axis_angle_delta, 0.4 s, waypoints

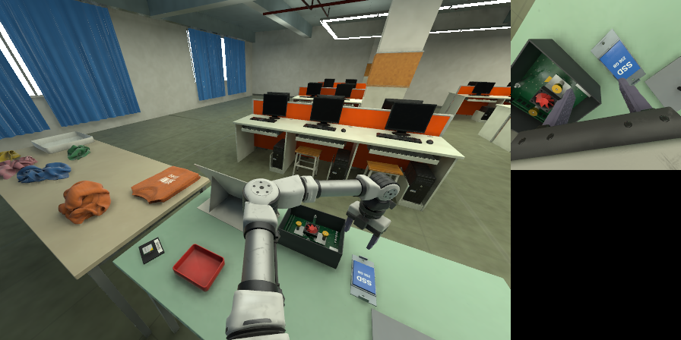R 720 -285 153, 1 0 -100, -75 -66 0, 74. Base. Camera 259 15 671, 85 14 -51, 16 -99 0

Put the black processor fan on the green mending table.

position: 5.6 8.7 1.4; rotation: 0.01 0.00 -1.00 28.7
base: 0.0 0.0 0.0
